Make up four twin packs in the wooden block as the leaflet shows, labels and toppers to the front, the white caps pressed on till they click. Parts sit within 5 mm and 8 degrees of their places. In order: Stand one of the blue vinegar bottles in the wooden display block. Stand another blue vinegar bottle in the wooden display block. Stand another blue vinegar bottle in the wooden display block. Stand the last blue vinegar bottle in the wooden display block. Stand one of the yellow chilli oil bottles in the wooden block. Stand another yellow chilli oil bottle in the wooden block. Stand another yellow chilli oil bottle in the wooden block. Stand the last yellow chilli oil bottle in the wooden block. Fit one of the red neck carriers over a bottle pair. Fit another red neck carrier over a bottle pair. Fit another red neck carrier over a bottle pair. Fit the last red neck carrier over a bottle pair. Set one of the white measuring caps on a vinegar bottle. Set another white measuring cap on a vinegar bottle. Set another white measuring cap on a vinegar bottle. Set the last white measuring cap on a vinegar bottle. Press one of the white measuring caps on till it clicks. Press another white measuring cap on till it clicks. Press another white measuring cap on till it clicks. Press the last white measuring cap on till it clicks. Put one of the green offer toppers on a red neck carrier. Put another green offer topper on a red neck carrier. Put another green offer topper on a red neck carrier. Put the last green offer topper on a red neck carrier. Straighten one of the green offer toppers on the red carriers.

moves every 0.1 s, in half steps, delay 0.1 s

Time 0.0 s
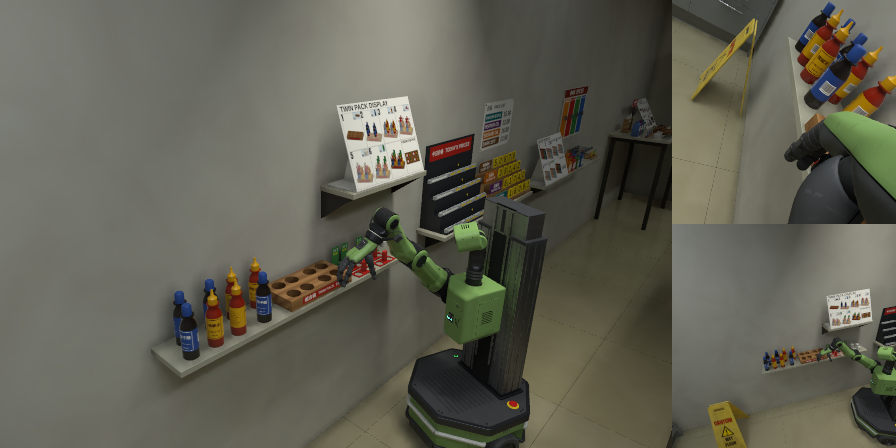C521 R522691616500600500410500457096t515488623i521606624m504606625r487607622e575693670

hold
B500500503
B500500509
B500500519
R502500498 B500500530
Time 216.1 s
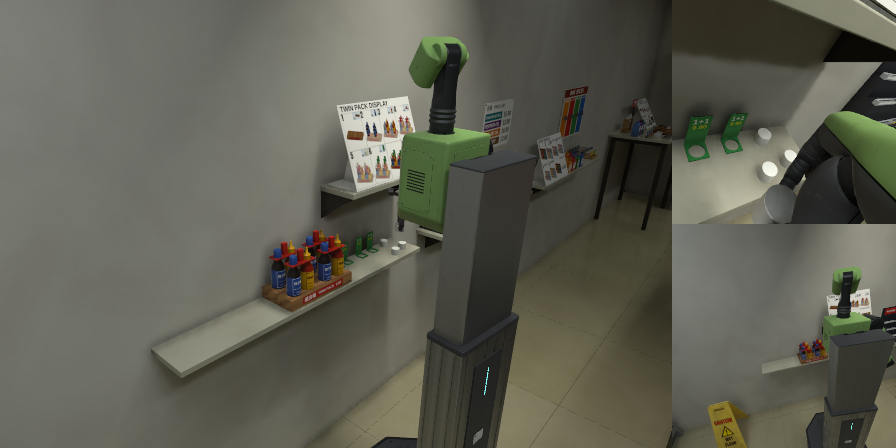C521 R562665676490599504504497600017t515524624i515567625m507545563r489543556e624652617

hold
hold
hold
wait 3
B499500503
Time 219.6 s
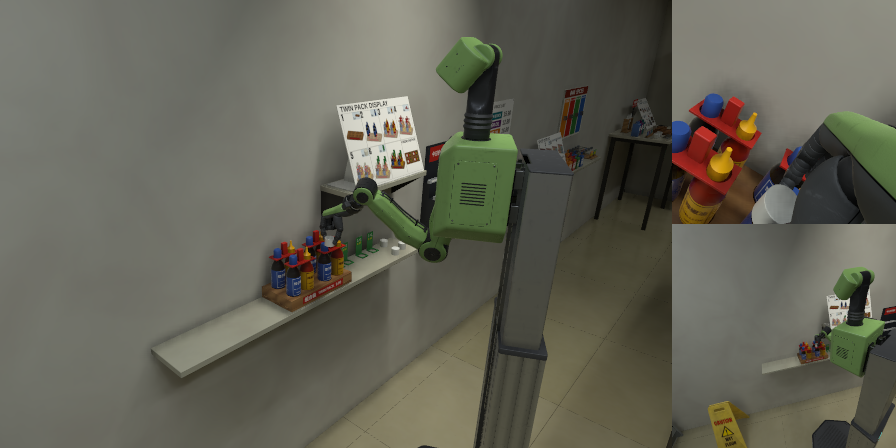C521 R495659627489599498425493566017t515524624i515567625m507545563r489543556e580657611

R410478456500468500500
R412482455500470500500
R418490457502470499500
R428500460500474497500
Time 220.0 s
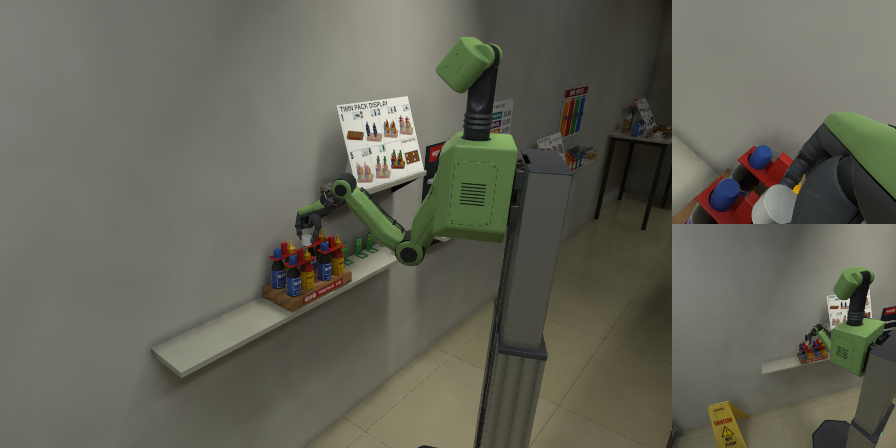C521 R476654618491599496412493547017t515524624i515567625m507545563r489543556e560655600

R449512470500482497500
R469520478499490498500
R487514489
hold
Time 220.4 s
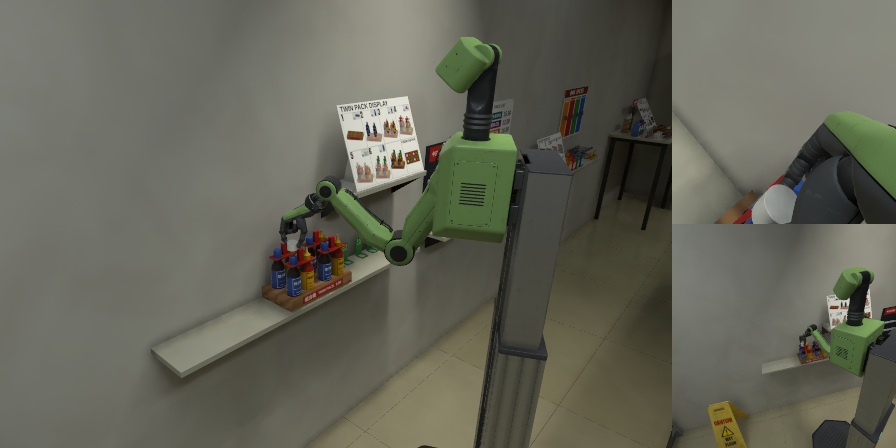C521 R467657613493600495407496536017t515524624i515567625m507545563r489543556e552652595

R500500500500500500500
hold
R500502500
R500510500
R501520502500502503500
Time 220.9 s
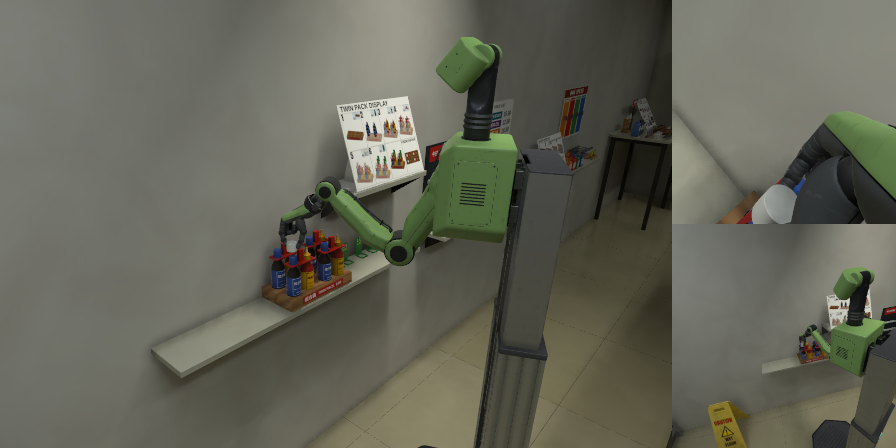C521 R467657613493600495407496536017t515524624i515567625m507545563r489543556e551652594

R505526504
R506526505500502500500
R504528502t502513497i501488497
R501528502
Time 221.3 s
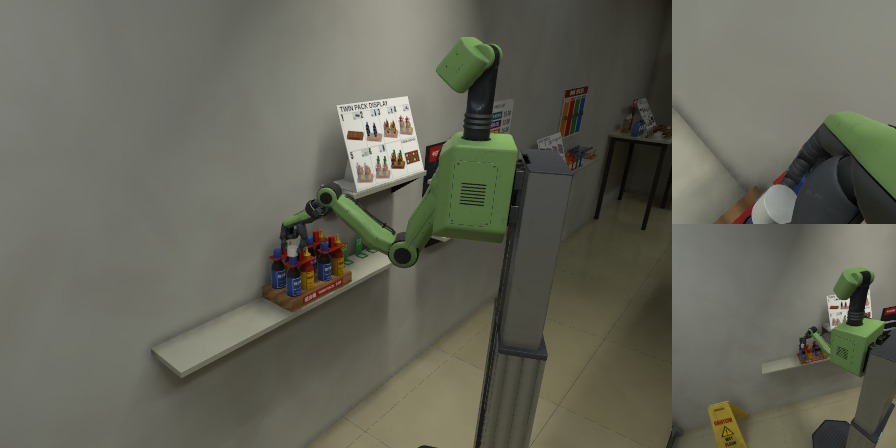C521 R467662613492600495407495538017t515524624i515567625m507545563r489543556e555654594

R500530500
R500524500
R500514500
hold
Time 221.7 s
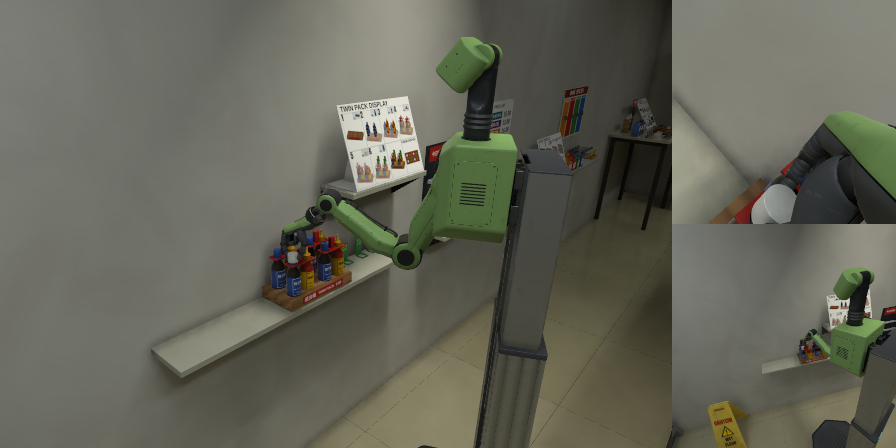C521 R467668613493600495408495538017t517524624i515567625m507545563r489543556e557655593

hold
hold
hold
Rt499513497
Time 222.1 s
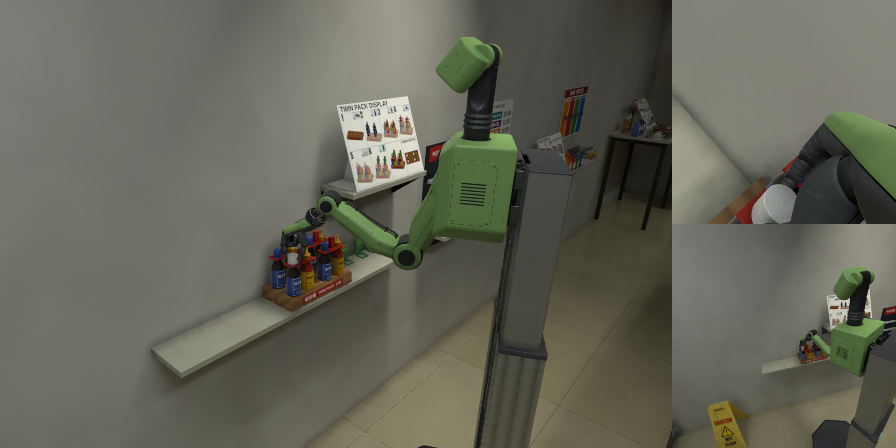C521 R467668613493600495408495538017t517524624i515567625m507545563r489543556e557655593

hold
hold
R500502500t500506499i501494499
Rt501500500i500499500
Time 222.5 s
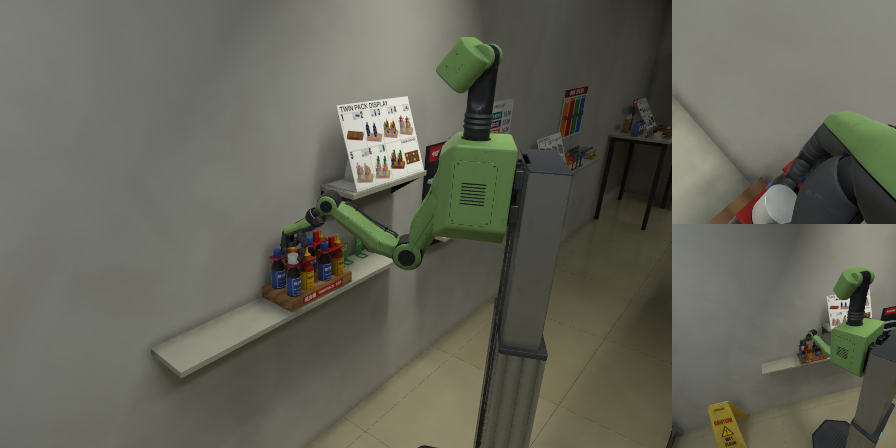C521 R467668613493600495408495538017t516524624i515567625m507545563r489543556e557655593

Rt501498500i500501500
Rt501497500i500503500
Rt500497500i500504500
R502498499t500493500i500509500m500499503r500499502
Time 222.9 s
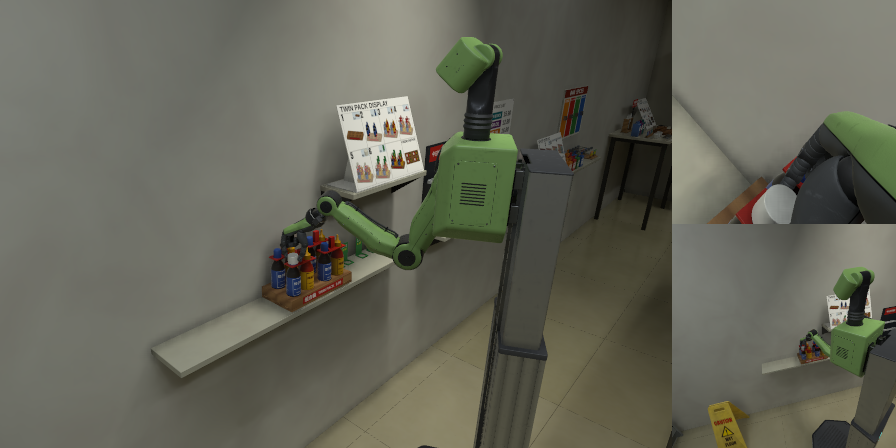C521 R467669613493600495408495538021t516521624i515569625m507545563r489543556e557655593

R504478502t499494500i500509500m500499507r500499505
R509458506503500500500t499495500m500498508
R527458525508502497500m500499507r501499506
R549472541514502492500m500500504r501499505
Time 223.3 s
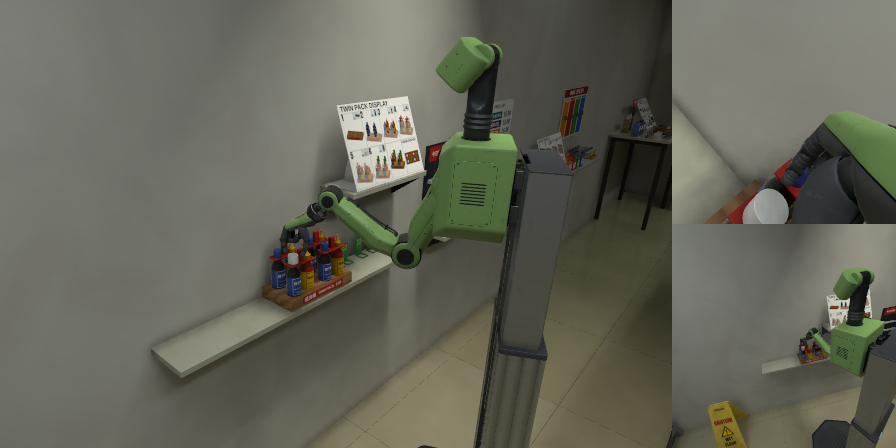C521 R469663614493600497408494538031t516515624i515579626m507543570r489542560e557654594

R566488559520500491500m500500503r501499505
R574496570525500490500
R576502573529500492500
R575506574531498492500
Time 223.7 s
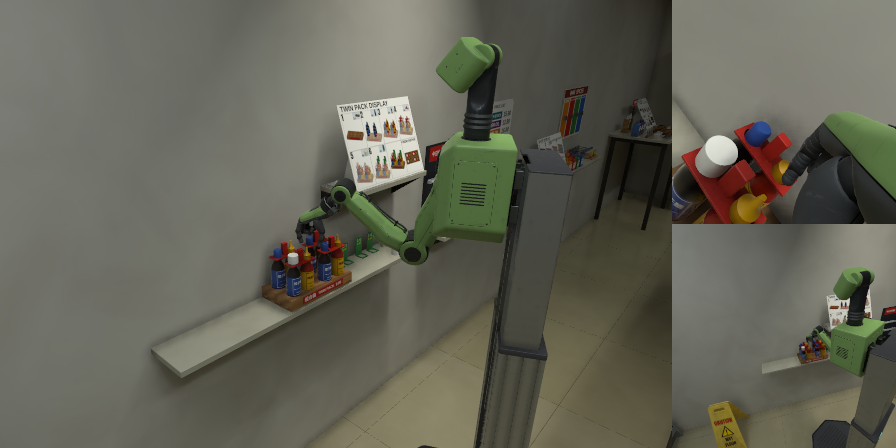C521 R483661628499599512408494538032t515514624i515579625m507543574r490540566e564655603

R573510576533496494500
R572514577533496494500
R569520576531496495500
R565526574528494495500
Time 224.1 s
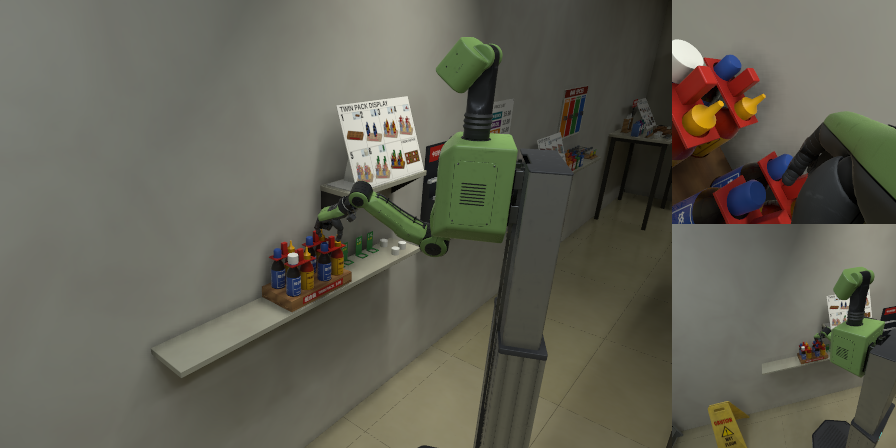C521 R498663644502594534406490533032t515514624i515579625m507543574r491540566e582654617

R561534572523496494500
R559540569517500493500
R557544570511504495500
R556546573508506494500
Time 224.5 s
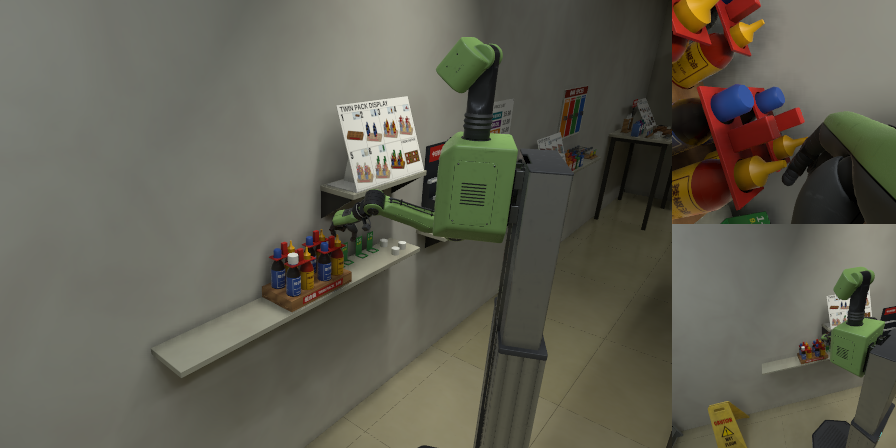C521 R511670660505587548405489530032t515514624i515579625m507543574r491540566e602646630

R558546574505510497500
R559546576502512496500
R560548575500514497500
R563548575500514497500
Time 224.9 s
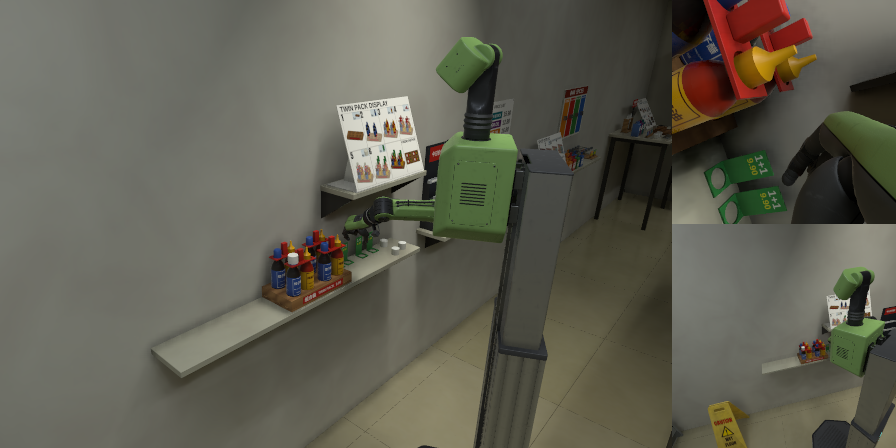C521 R523680675511586550407491537032t515514624i515579625m507543574r491540566e613635640

R566546573500514497500
R568544572499514498500
R570542571499514498500
R571540570499512498500
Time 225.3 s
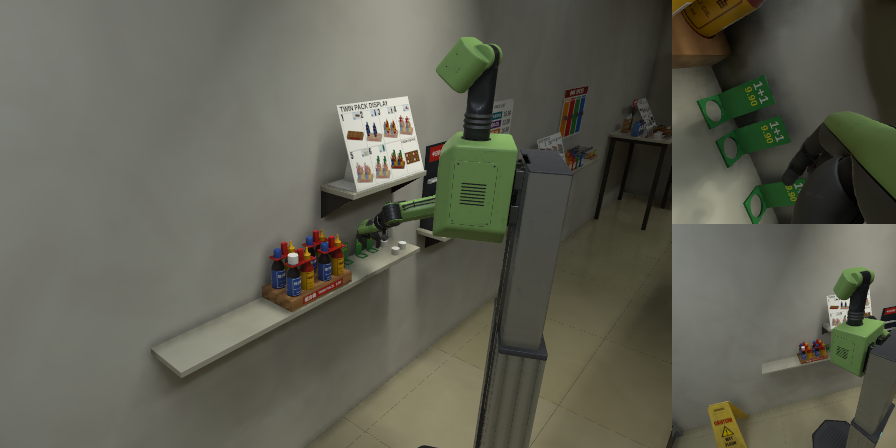C521 R538690691518586548411493546032t515514624i515579625m507543574r491540566e619625646

R573538568497512500500
R575538567497510500500
R571534562497510500500
R565530557497510502500
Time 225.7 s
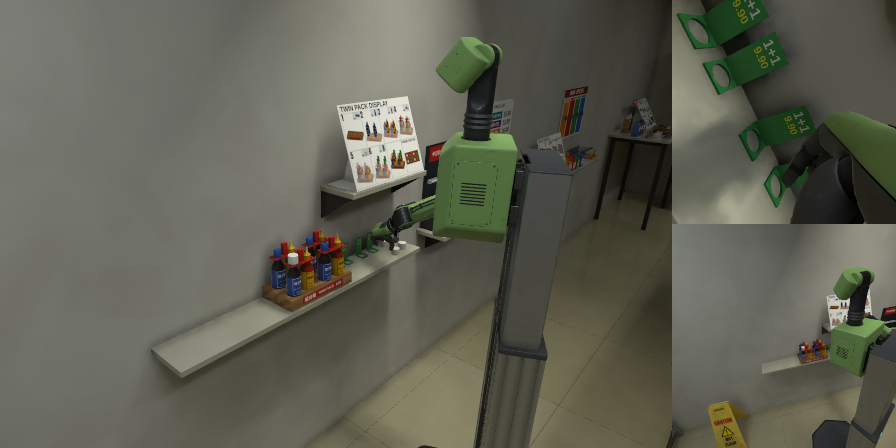C521 R553699705522587545415494553032t515514624i515579625m507543574r491540566e622618649

R551522545497508502500
R538514532498506501500
R520506515
R506502505
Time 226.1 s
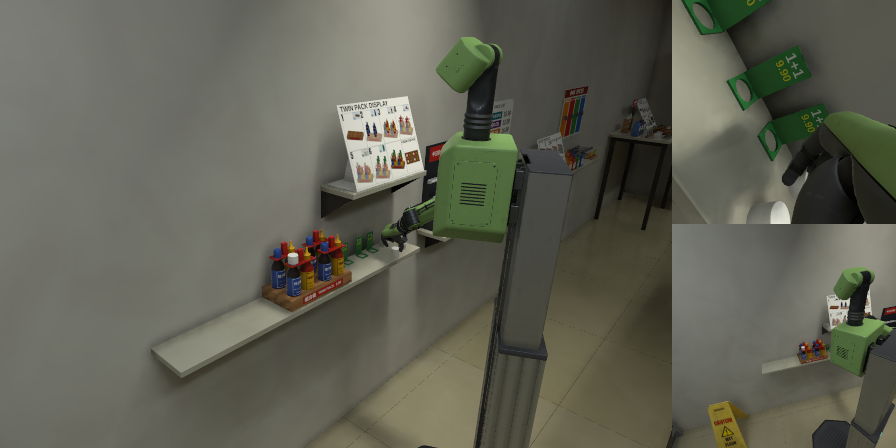C521 R563703713523588542418494557032t515514624i515579625m507543574r491540566e623617650

hold
hold
R502510506t500504500i501496500
R506520513t500505500i501495500
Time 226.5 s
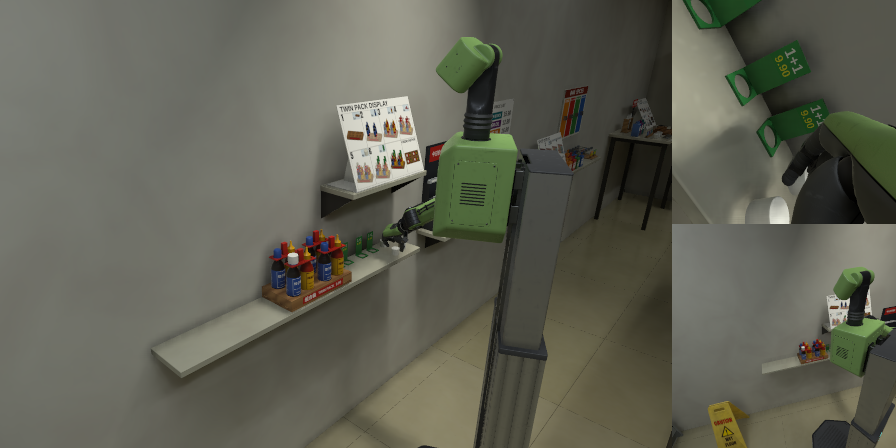C521 R563703714523588542418494557032t515514624i515579625m507543574r491540566e623617650

R508520514501500502500i500495500
R504514512t500504500i500495500
R502506506t500504500i500495500
R501502502i500495500
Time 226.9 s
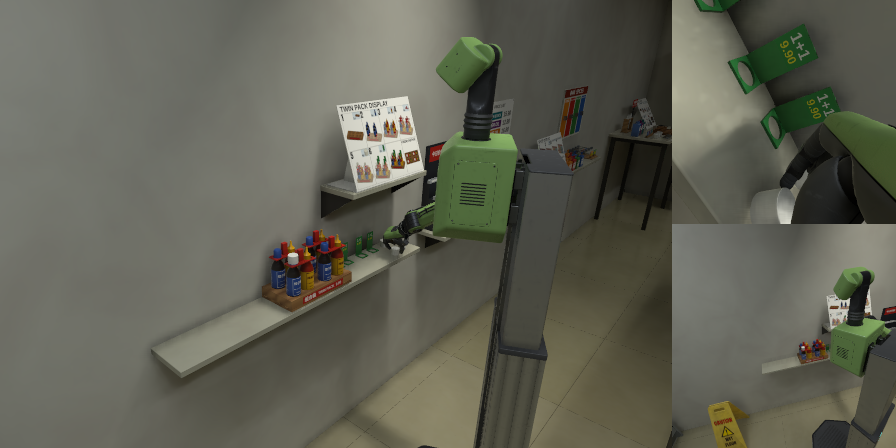C521 R565707716522588542418493557024t516520624i515573626m507543574r491540566e622621648

Rt500504500i500495500
Rt500504500i500495500
Rt499504500i500494500
Rt500503499i501495499
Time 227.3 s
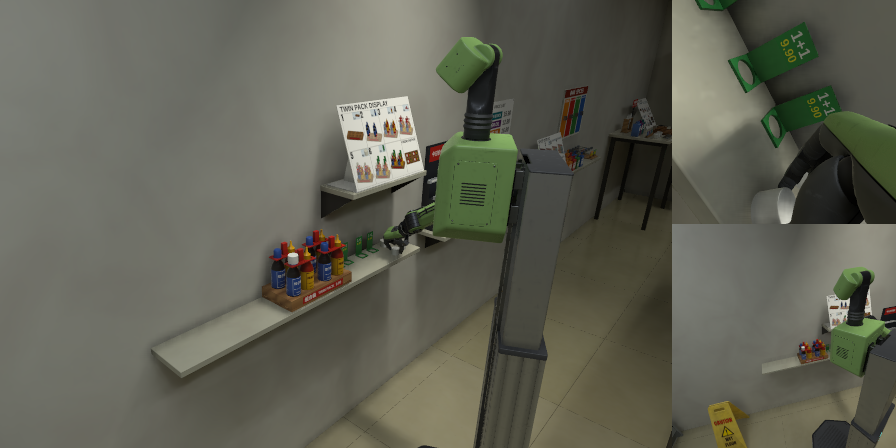C521 R565707717522588542418493557018t516523625i515569626m507543574r491540566e621621647

Rt500508498i501491497m500500498r500500497
Rt501513497i502487496m500500497
Ri501489497m500500497
R499498498500498500500t501514497i501488497m500500497r500500497
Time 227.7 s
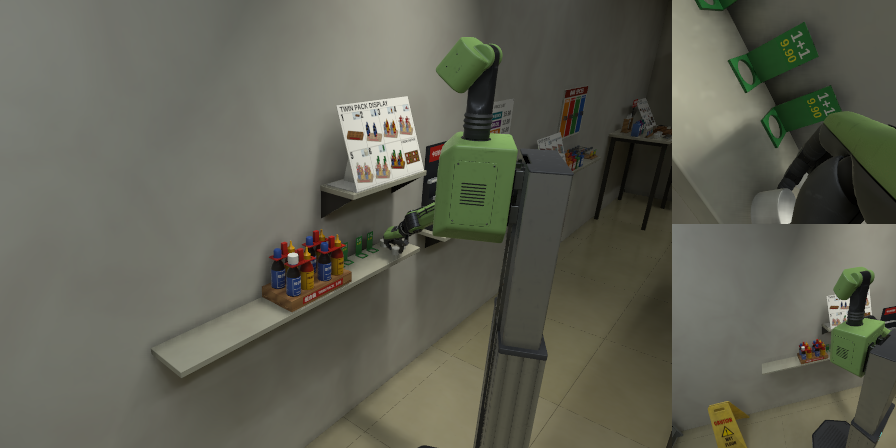C521 R565707717522588542418493557017t515523624i516567625m507543572r491541564e621621648

R491488494m500500497
R481476487501496502500m500500497r499500497
R459472470501492502500
R436476452500488500500m500500497r500500497
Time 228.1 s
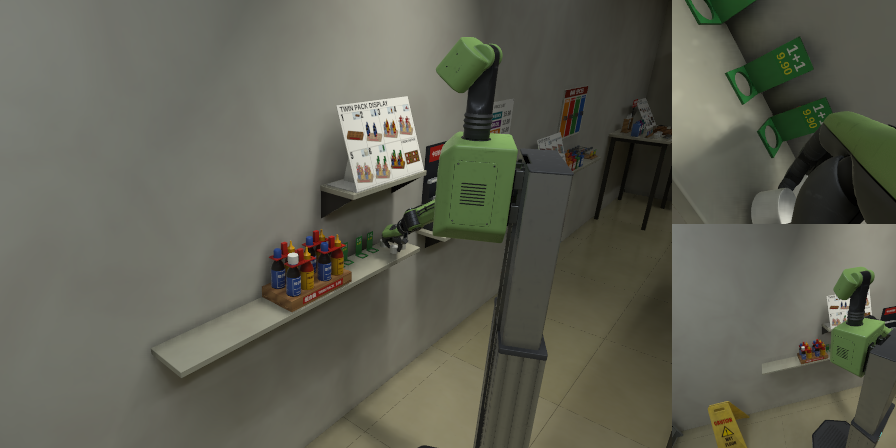C521 R562704715521588543417493555017t515523624i515567625m507543568r490541561e622619649

R420482436501486502500
R415486428501484502500
R413486429502478503500m500500497r500501498
R413480432503472505500
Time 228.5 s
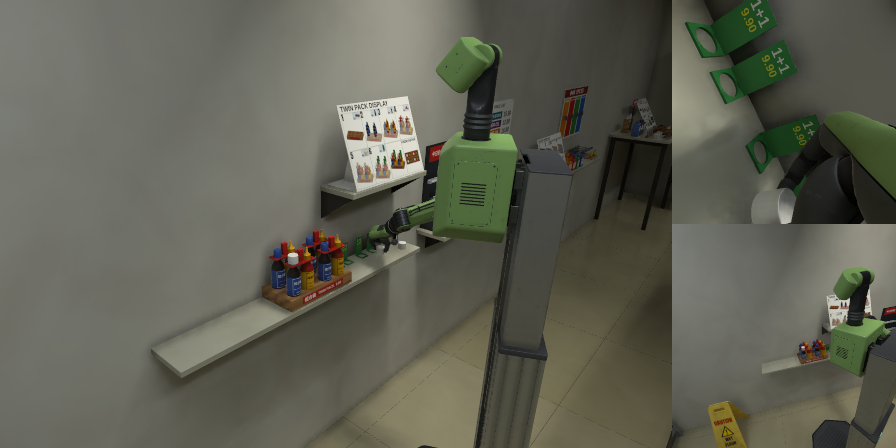C521 R545700702515588546412492546017t515523624i515567625m507543566r490541558e621623647

R417472434505468507500
R419464435507464507500m500501499r500501499
R425452436512464506500
R431442434514468502500
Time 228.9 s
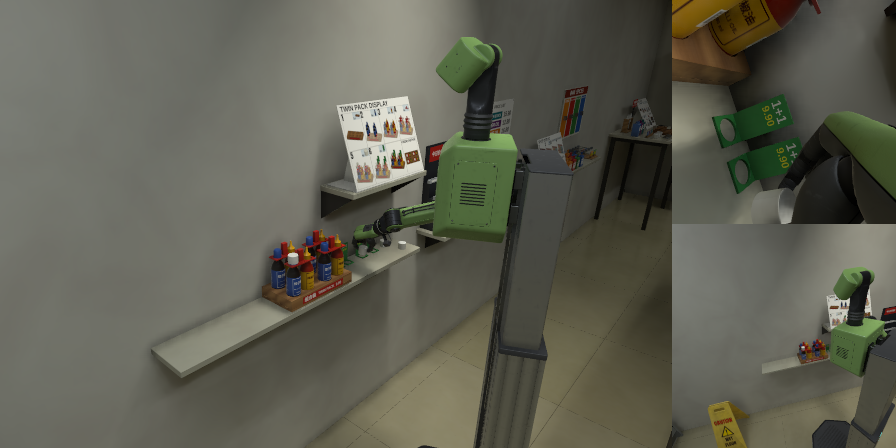C521 R527694688500585552404486523017t515523624i515567625m507544563r490542556e618629643

R437434432516476498500
R441430431518482494500
R447430432517488490500
R451434434514492488500
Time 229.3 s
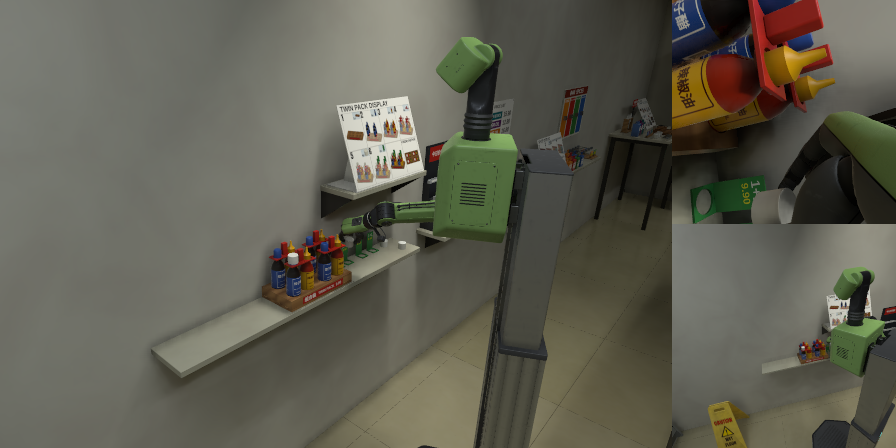C521 R514679675493579561401487505017t515523624i515567625m507544563r490542556e615633641

R452438439509496489500
R451442444505498489500
R453448450501498492500
R453452455497498492500
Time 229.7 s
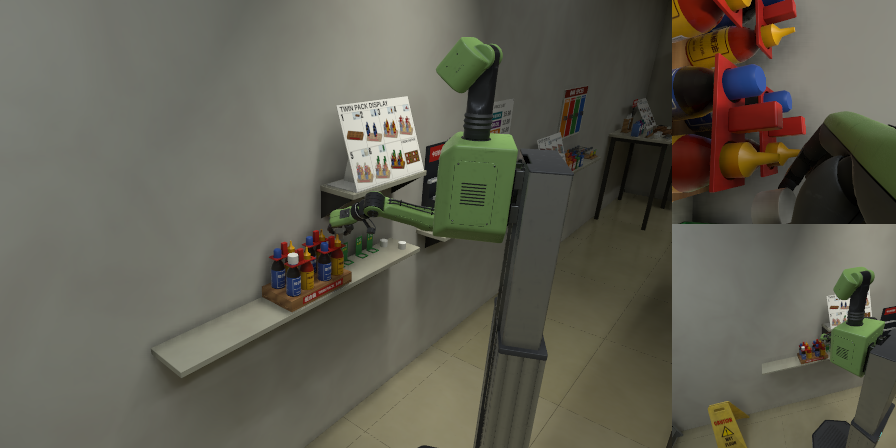C521 R504666662497575566400494502017t515523624i515567625m507544563r490542556e603645632

R443452457488504494500
R429452459480508497500
R415460470475512503500
R414476483476512507500
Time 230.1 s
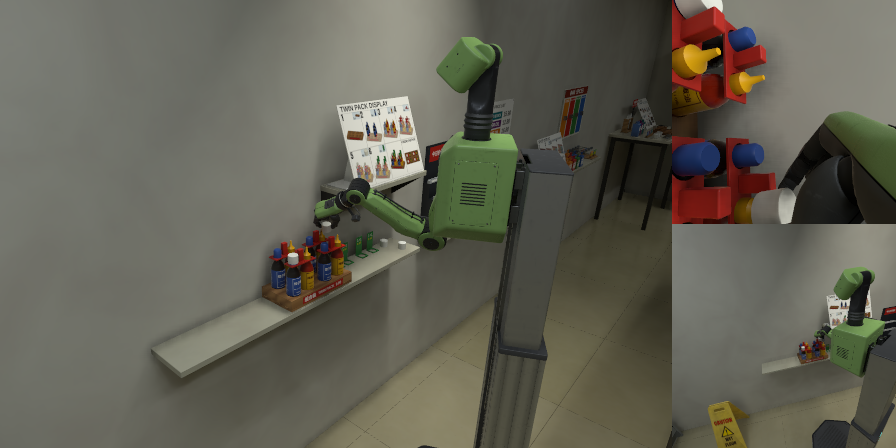C521 R491657654501581559400498506017t515523624i515567625m507544563r490542556e582651622

R432498494481510508500
R456512500489506508500
R480512499
R494504499
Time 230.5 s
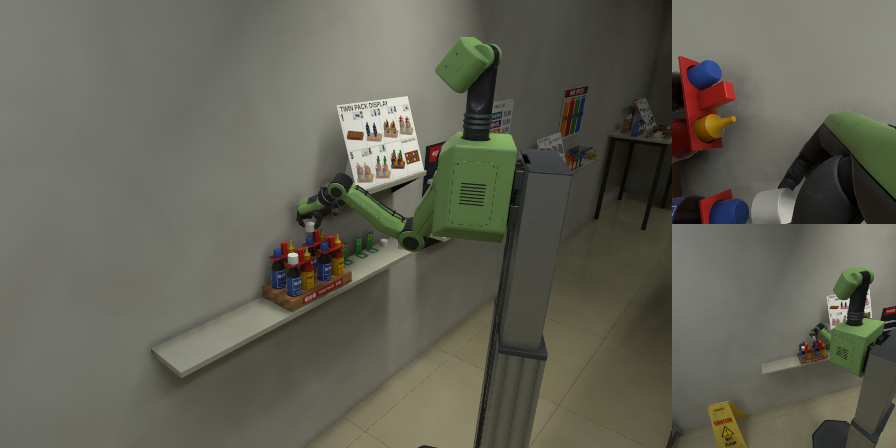C521 R478657652501588548401494512017t515524624i515567625m507544563r490542556e565650618

R500500500500500500500
R500500500
R500502500
R500506500497502500500
R500514497496502498500
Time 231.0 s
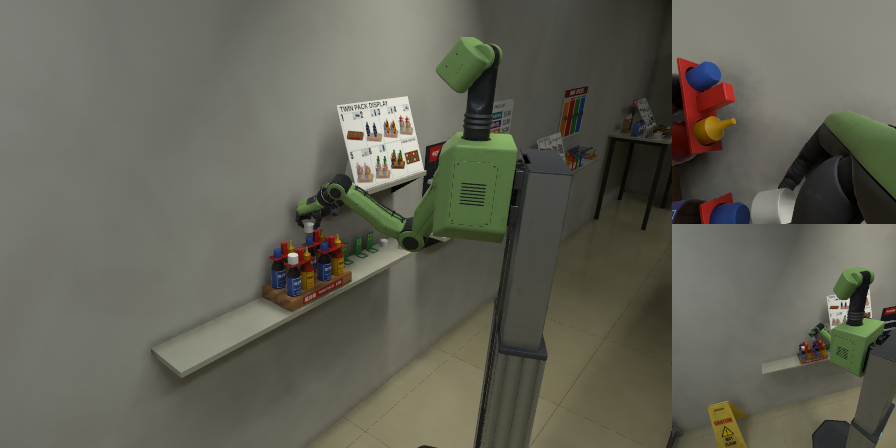C521 R478657652500588548401494512017t515523624i515567625m507544563r490542556e565650617

R502522499
R503528500
R502530503
R501530502500498500500
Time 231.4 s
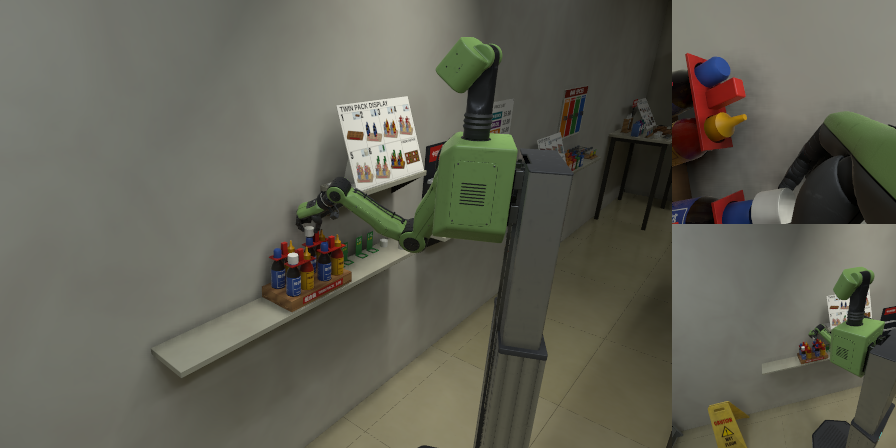C521 R479661652502589546401495513017t515523624i515567625m507544563r490542556e566651617

R500530500
R502528499500498500500
R502518499500498500500
hold
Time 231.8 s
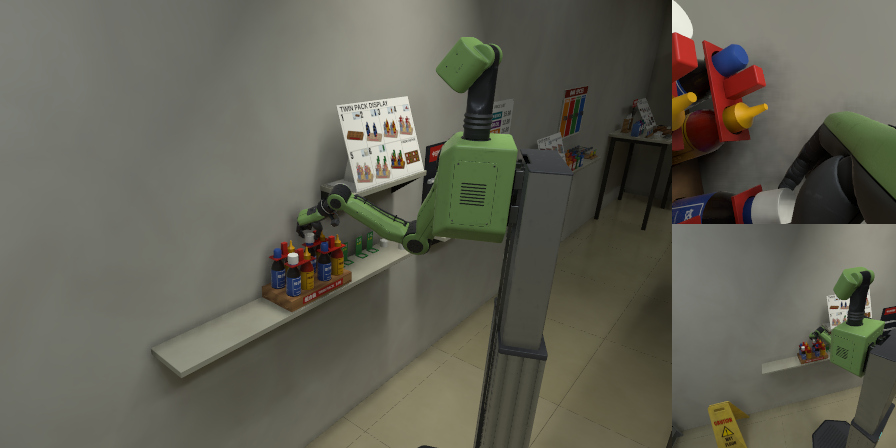C521 R479668652501589546401495512017t515524624i515567625m507544563r490542556e569652616

R499500498
hold
hold
hold
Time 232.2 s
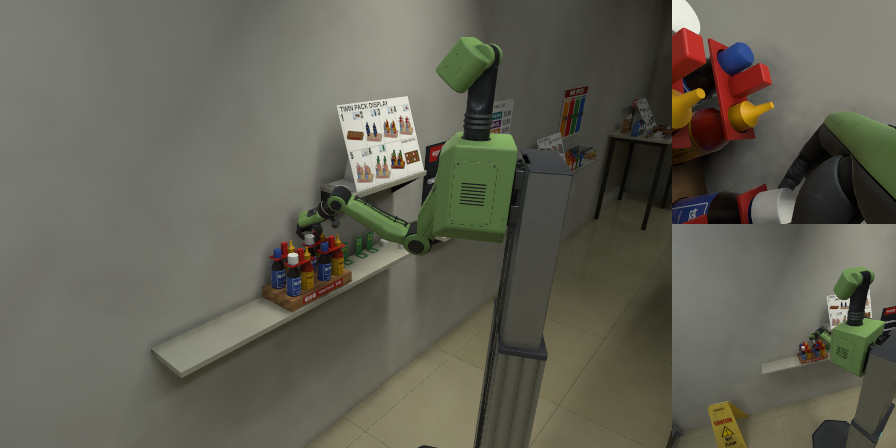C521 R479668652501589546401495512017t515524624i515567625m507544563r490542556e569652615

R500500500t500506499i501494499
R500502500t499500500i500499500
Rt500498500i500501500
Rt500497500i500503500
Rt500497500i500504500
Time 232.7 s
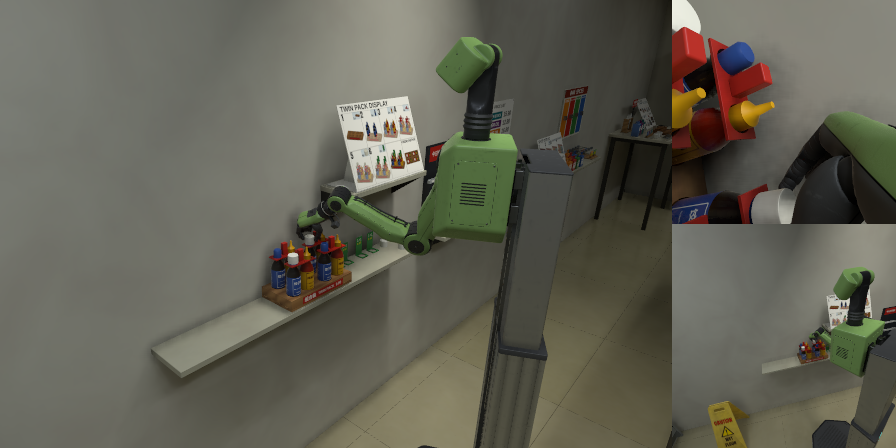C521 R479669652501589546401495512021t515521624i515569625m507544563r490542556e569652615

R500496497t500493500i500509500m500499503r500499502
R500480483498498501500i500509500m500500506r500499505
R504460470m499500507r500499505
R532448480507496495500m499500506r500499506
R565450498514496492500m500500505r500499505
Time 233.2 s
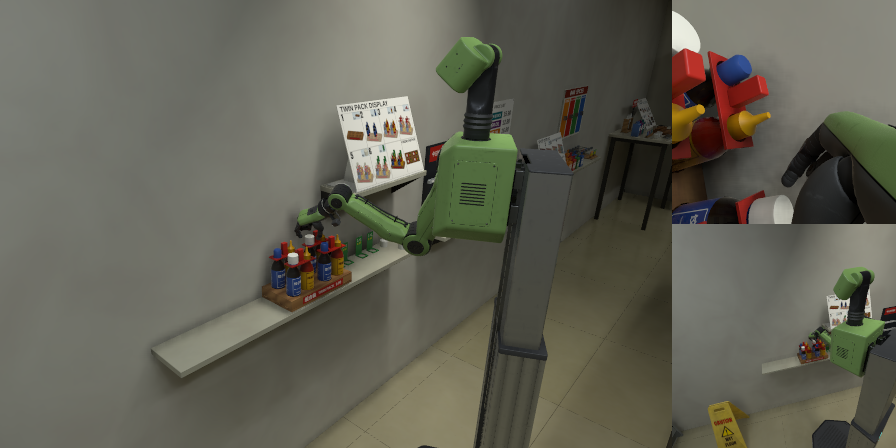C521 R479665649500589546401494511031t515515624i515578626m507544568r490541560e568653614

R592472513516502491500m500500504r500499504
R602498519511508495500
R592528526503516500500r500500501
R578552533495524506500r500500501
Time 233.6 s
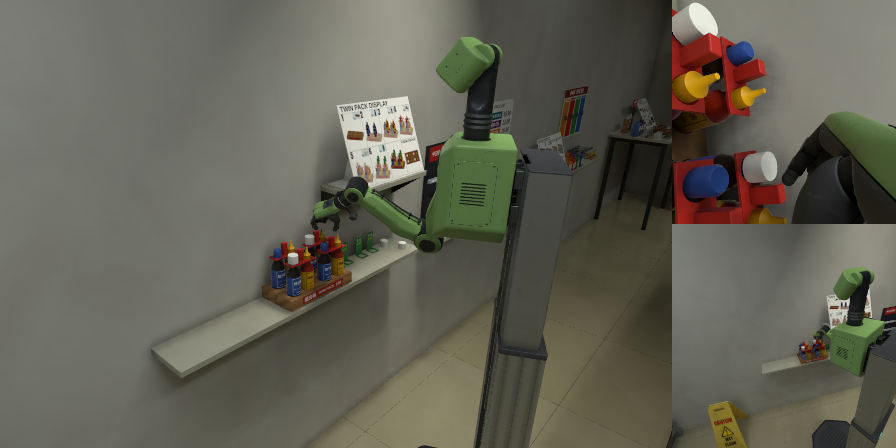C521 R496658651505584554401498511032t515514624i515579625m506544574r490540565e581652621

R562558542491528511500
R552554549489530513500
R548548554489532513500
R548544557488534511500
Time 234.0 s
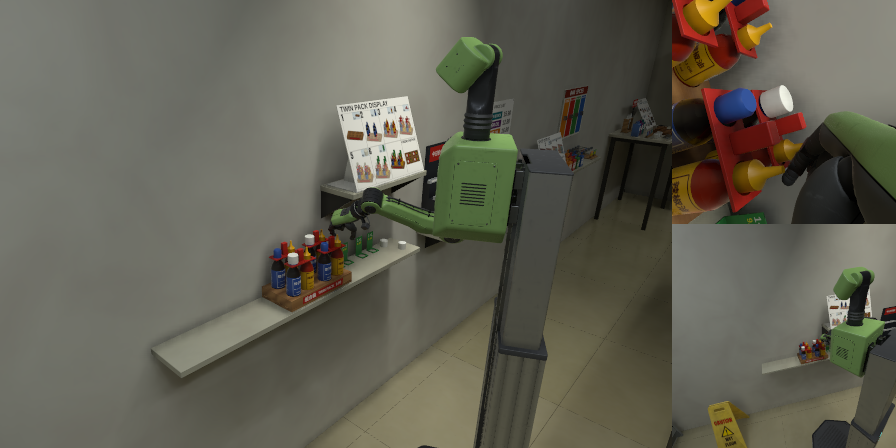C521 R510669658508587548405492530032t515514624i515579625m506544574r490540566e600647630

R548540561491536511500
R548536564493536510500
R549534566493538510500
R547530567494538509500
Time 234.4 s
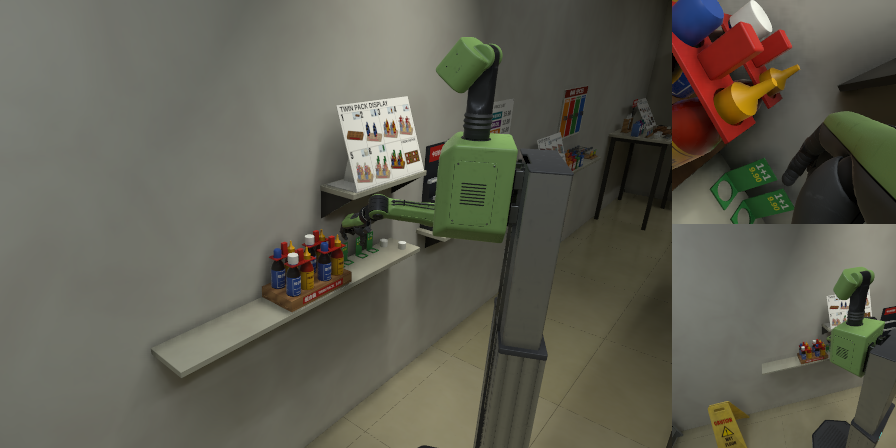C521 R520678671512591539416488554032t515514624i515579625m506544574r490540566e609639638

R549528569495538511500
R549526569498536511500
R550524570498536511500
R548522571500538510500
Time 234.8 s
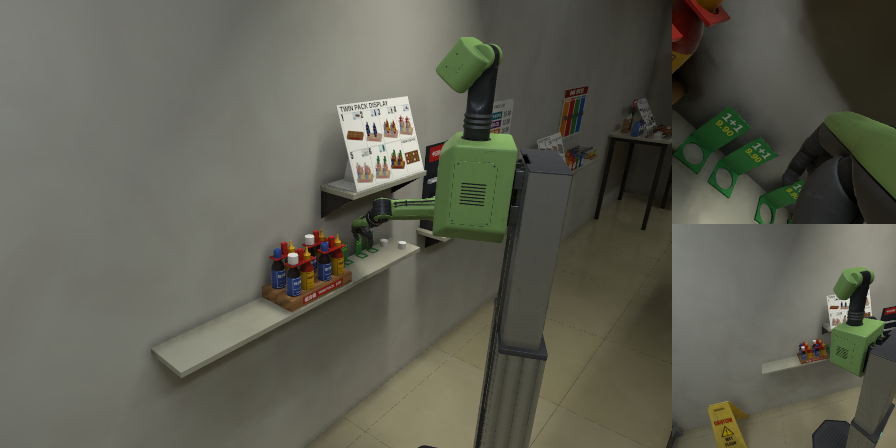C521 R530685685515594532435485574032t515514624i515579625m506544574r490540566e613632643

R546522572501538512500
R546522575501538512500
R546522575502538513500
R543520575502536513500
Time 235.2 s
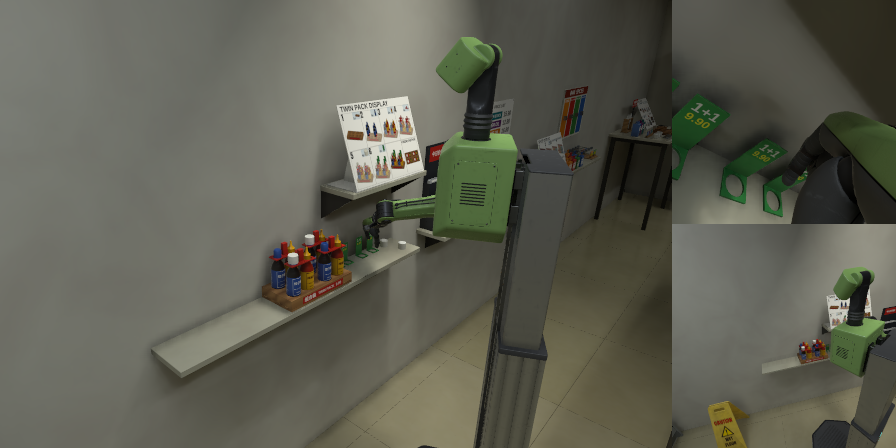C521 R540690700515595527459481589032t515514624i515579625m506544574r490540566e613629646

R543520578503536515500
R542520580502534516500
R539522583503534518500
R535522583501532519500
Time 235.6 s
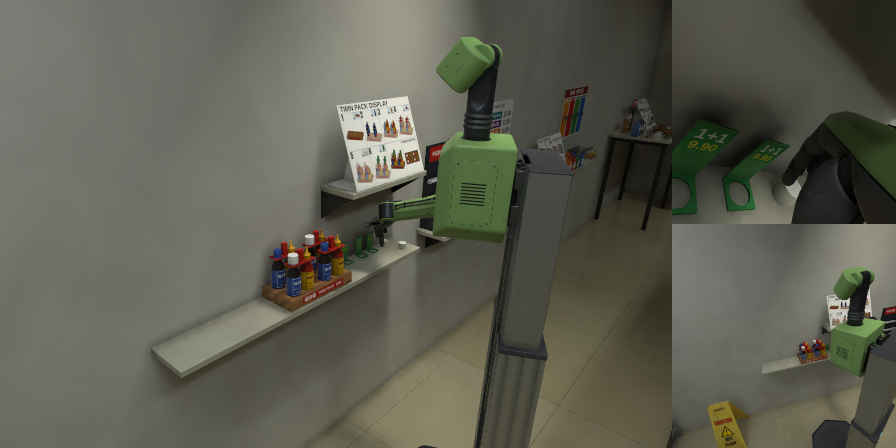C521 R549695716511596525486477596032t515514624i515579625m506544574r490540566e609629647

R527520579502528520500
R523516570501524519500
R517510552502518516500
R509506533501512512500
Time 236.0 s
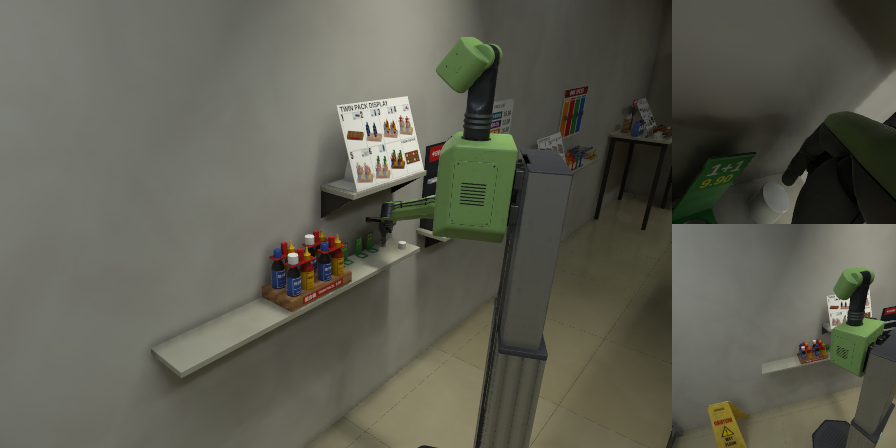C521 R555701732503597523509477597032t515514624i515579625m506544574r490540566e599631647

R504500517
hold
hold
R502498499501500502500
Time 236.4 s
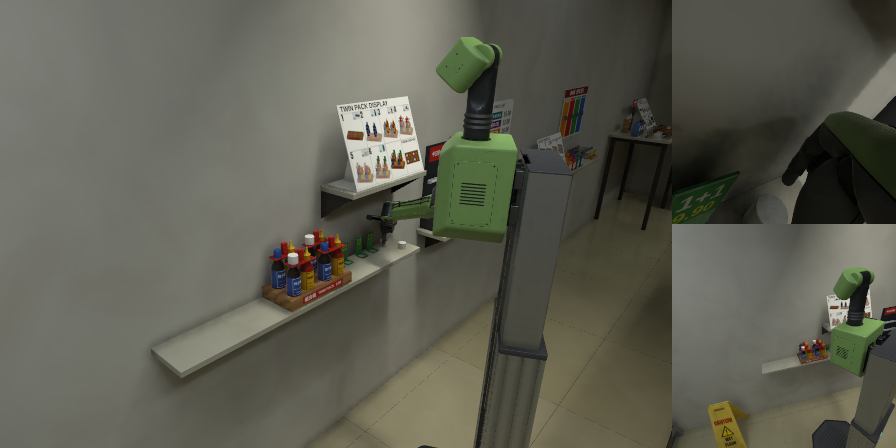C521 R556702737499597523516477596032t515514624i515579625m506544574r490540566e595631648

hold
hold
R500512503497498500500t500504500i500496500
R499526506496498501500t500505500i500495500
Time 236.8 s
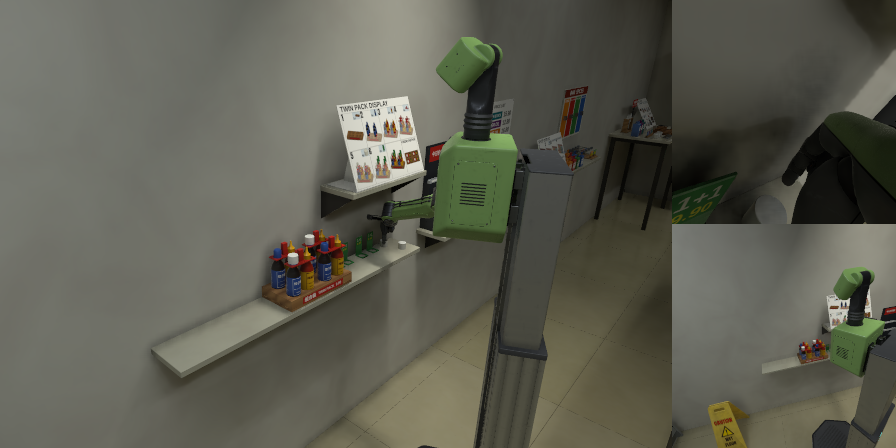C521 R556702737498597524516477596032t515514624i515579625m506544574r490540566e595631648

R497528507496498501500t500505500i500494500
R498520504496500501500t500504500i500494500
Rt500504500i500494500
R500502500500500500500i500494500
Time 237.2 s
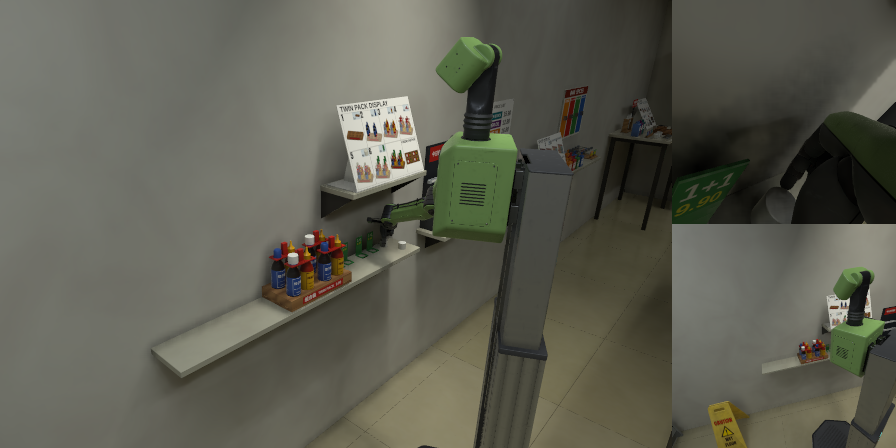C521 R555707738498598520515480597025t515519624i515573626m506544574r490540566e589632648

Rt500504500i500494500
Rt500504500i500494500
Rt500502500i500496499
Rt500507499i501492498m500500499r500500498
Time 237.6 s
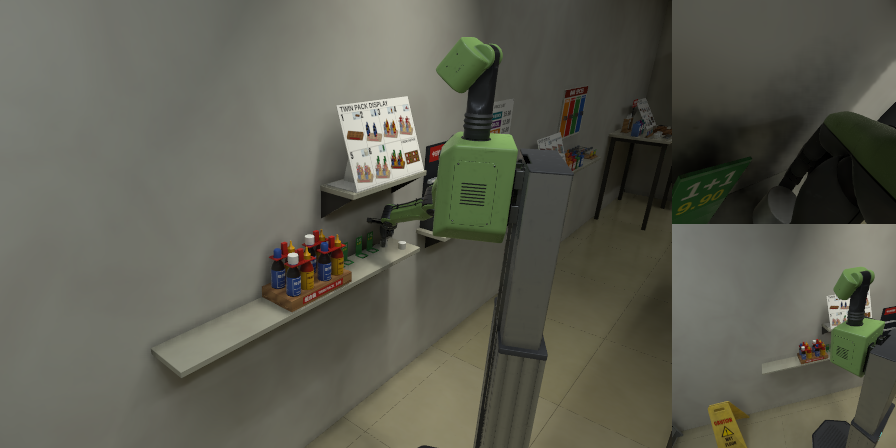C521 R555707738497598520515480597019t515522625i515568626m506544574r490540566e588632648

Rt501512497i502488496m500500497r500500497
Rt501513497i502488497
Rt501514497i502487497m500500497r500500497
R500498500m500500497r500500497
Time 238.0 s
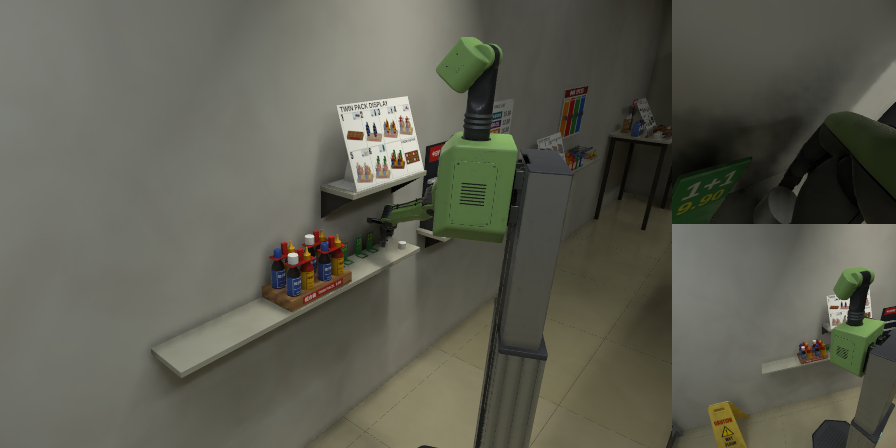C521 R555707738497598520515480597018t515523624i515567625m506544571r490540563e588632648

R499488498502504499500t501510498i501491498m500500497
R498480494502506499500t500506499i500494499m500500497r500500497
R489478478502506499500m500500497
R478482459m500500497r500501498
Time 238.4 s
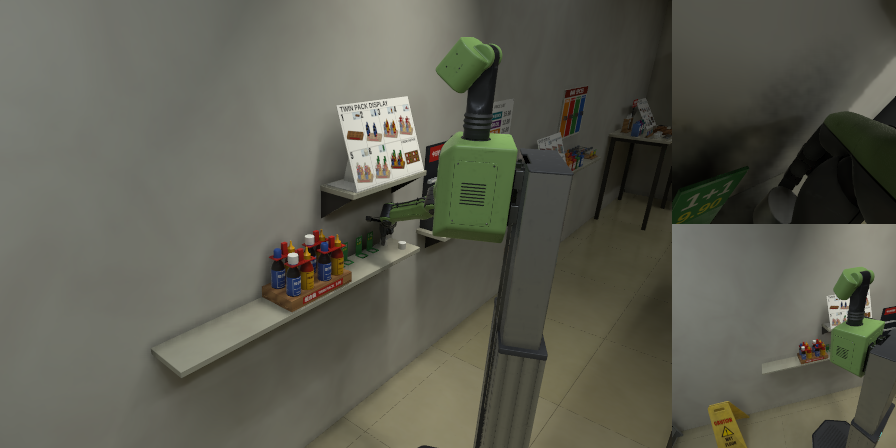C521 R555704737499598521517480596018t515522624i515567626m506544568r490540560e590631648

R471482445501498502500
R469480436501494502500t501507499i501493498r500502499
R471476428501490502500t501509499i501491498
R471472420502486503500t501510498i502490497m500501499r500501499
